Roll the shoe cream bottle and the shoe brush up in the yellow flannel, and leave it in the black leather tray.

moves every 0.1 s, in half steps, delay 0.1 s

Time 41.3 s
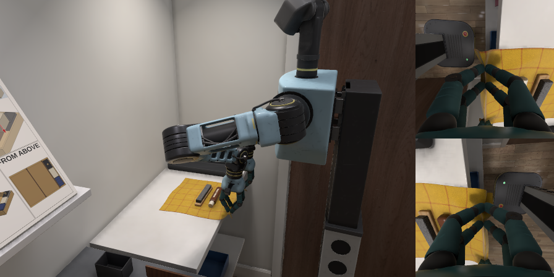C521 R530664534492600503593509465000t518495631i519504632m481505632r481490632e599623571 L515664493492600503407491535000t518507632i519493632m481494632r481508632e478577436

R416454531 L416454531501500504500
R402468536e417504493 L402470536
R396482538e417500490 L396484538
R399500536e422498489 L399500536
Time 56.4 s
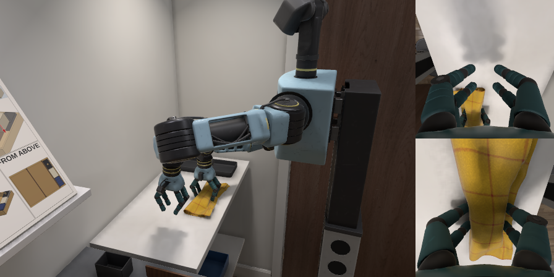C521 R492671525500600500593500464053t518468631i519537631m481538631r481468631e562622556 L464652474493600502407493535031t518523631i519476631m481477631r481523631e481563405

R492448516500508500500
R486448528500518500500t500511498i500482497m500482497r500517496
R473452548500534500500t500511498i500483497m500483497r500517496
R463458563502550499500t500509499i500488498m500487497r500512497
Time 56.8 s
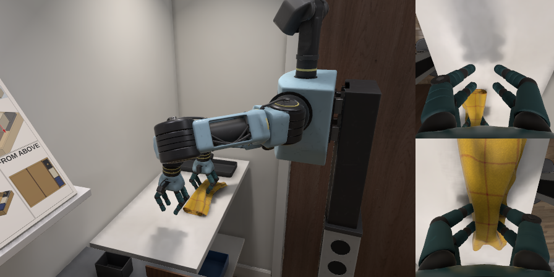C521 R489664529500600499590500456023t518480628i519520628m481520629r481485628e560621557 L464652473493600502407493535031t518523631i519476631m481477631r481523631e481564405

R455460577502560499500t500508499i500491498m500490498r500509498
R453462583500564500500t500507499i500492498m500492498r500507498
R459466589500564500500t500506500i500493499m500494499r500507499
R470474580500554500500t500497504i500503504m500503504r500495505
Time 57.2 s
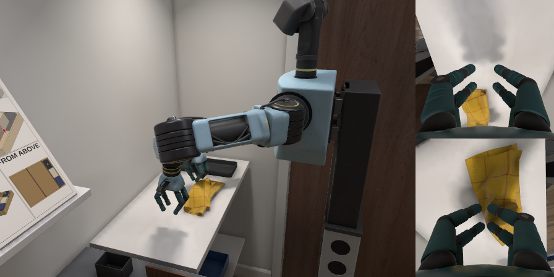C521 R481658543501600499567499426003t518490628i519509627m481510627r481495626e555618558 L463652474493600502407493535031t518523631i519476631m481477631r481523631e481564405

R484484552501534502500t500498504i500504505r500495506
Rt500500503i500503504m500503504r500496505
R500496507501506502500t500504501i500499502m500499502r500501502
Rt500506499i500496500m500496500r500505500
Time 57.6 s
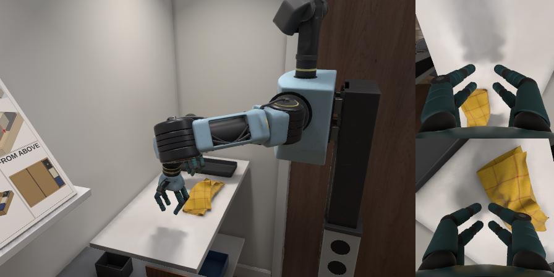C521 R479656548500600499559499419008t518489632i519513631m481514631r481490631e554616559 L464652474493600502407493535031t518523631i519476631m481477631r481523631e481564405

Rt500506500i500495500m500495500r500506500
Rt500502500i500499500m500499500r500499500
R516492488504514512500t500484500i500514500m500513500r500483500
R536480471506534528500t500482500i500516500m500515500r500481500
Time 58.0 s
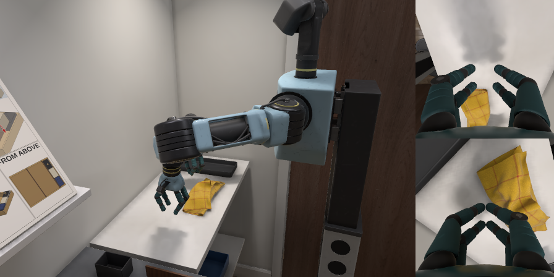C521 R480656547497600501555502417015t518485632i519516631m481516631r481486632e555617559 L463652474494600502406493535031t518523631i519476631m481477631r481523631e481564405

R556476455507554532500i500513500
R567478447502566529500
R573484440494572519500
R573490437492576513500
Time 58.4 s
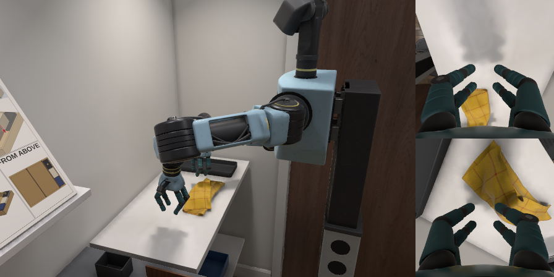C521 R490652539482598505522509403033t518475631i519525631m481525631r481475631e568625555 L464652473493600502406493535031t518523631i519476631m481477631r481523631e481564405

R567498439490572510500e557532437
R560506447490564507500e554526439
R546518461492548506500
R530530477
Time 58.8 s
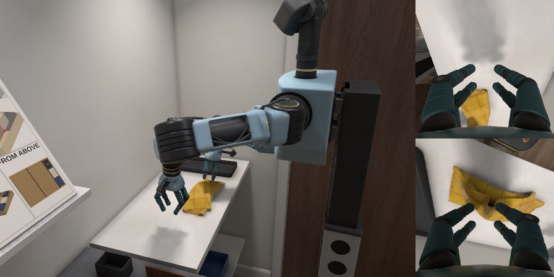C521 R498653531480598507490505401034t518475631i519525631m481525631r481475631e577630546 L464652473494600502406493535031t518523631i519476631m481477631r481523631e481564405

R514540489
R508544497
R503536500
hold
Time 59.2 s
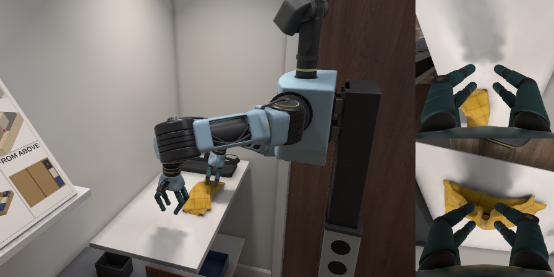C521 R499660530480598507485504401034t518475631i519525631m481525631r481475631e581630545 L463652474493600502407493535031t518523631i519476631m481477631r481523631e481564405

hold
hold
hold
Rt500503500i500497500m500498500r500503500
Rt500506500i500494500m500495500r500506500
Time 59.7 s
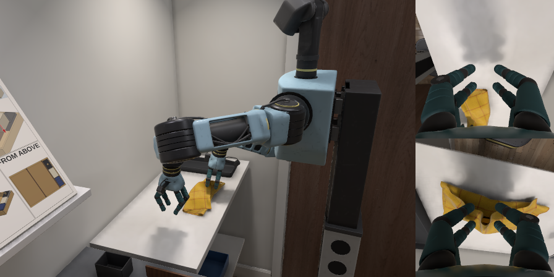C521 R500661530480598507485504401031t518477631i519524631m481524631r481476631e581630545 L464652473493600502406493535031t518523631i519476631m481477631r481523631e481564405

hold
Rt500506500i500494500m500495500r500506500
Rt500506500i500494500m500495500r500506500
Rt500506500i500494500m500495500r500506500
